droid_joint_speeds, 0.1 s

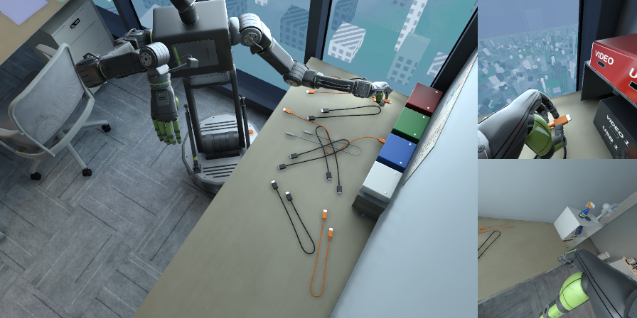R joints 123 19 -77 80 -96 101 -121, 501 -50 525, 0 0 -100, 100 0 0, 96, tips 15 -12 123, 21 106 124, 4 106 125, -13 107 122, -28 104 102. L joints 7 33 54 73 -26 -77 99, 208 799 41, 26 41 -87, 83 -55 -2, 5, tips 18 -31 108, 18 -57 110, 6 -45 63, -10 -43 56, -22 -42 51. Torso joints 474. Base. Camera 1150 161 1526, -45 -3 -89, 10 99 -8

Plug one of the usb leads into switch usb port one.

[0.00, -0.01, 0.00, -0.01, 0.00, 0.00, 0.00, 0.00, 0.000, 0.000, 0.000, 0.000, 0.000, 0.000, 0.000, 0.000, 0.000, 0.000, 0.000, 0.000, 0.000, 0.000, 0.000, 0.08, -0.18, -0.14, 0.16, -0.03, -0.04, 0.00, 1.00, 0.000, 0.000, 0.000, 0.000, 0.000, 0.000, 0.000, 0.000, 0.000, 0.000, 0.000, 0.000, 0.000, 0.000, 0.000, 0.000, 0.000, 0.000, 0.00]
